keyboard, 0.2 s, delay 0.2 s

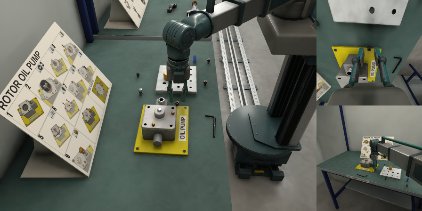R 45 571 676, 0 100 0, 100 0 -1, 28. Base. Camera 1477, -2 67 74, 100 3 0

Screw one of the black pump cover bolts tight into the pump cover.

> f6 e6
